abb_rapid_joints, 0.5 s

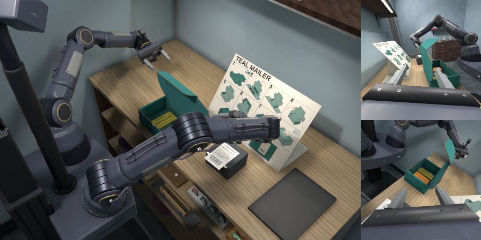R joints 20 42 1 66 30 102 26, 496 -228 163, -27 84 -48, 76 49 43, 75. L joints 30 57 20 55 45 101 55, 566 198 184, -13 -99 -3, -97 14 -21, 75. Torso joints 453. Base. Camera -127 -811 1043, 44 55 -71, 78 -63 -1
T_ROB_R: MoveAbsJ [19.6,41.9,1.2,66.2,30.1,101.8,25.8], vmax, fine, tool0;
T_ROB_R: g_MoveTo 74.9;
T_ROB_L: MoveAbsJ [29.6,56.6,20.1,55.3,44.7,100.6,54.5], vmax, fine, tool0;
T_ROB_L: g_MoveTo 74.8;
Set_torso [452.5];
Set_base [0.0,0.0,0.0];

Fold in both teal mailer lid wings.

T_ROB_R: MoveAbsJ [22.9,56.0,5.9,53.6,53.3,106.2,50.6], vmax, fine, tool0;
T_ROB_L: MoveAbsJ [29.7,56.3,20.2,55.7,44.8,100.3,54.2], vmax, fine, tool0;
